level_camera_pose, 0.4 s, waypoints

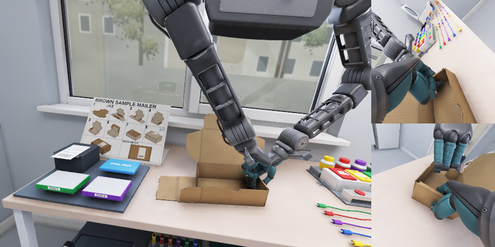R 326 381 548, 1 99 -10, -100 1 -4, 3, tips 20 56 113, 25 74 125, 3 75 131, -14 74 123. L 259 310 505, -2 95 31, -98 5 -21, 0, tips 18 -39 107, 19 -52 108, 6 -43 74, -10 -40 66. Base. Camera 1230, 2 27 96, 100 -9 0
R582595387501599490400501496003t500500500i500500500m500500500r500500500 L565577376498595531402505479000t500500500i500500500m500500500r500500500 B500500500

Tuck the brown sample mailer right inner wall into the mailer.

R582597387504599490400503497000t503521484i498486497m500493499r500496500 L574583375498594534402505480000t500498498i500504498m500500497r500500497
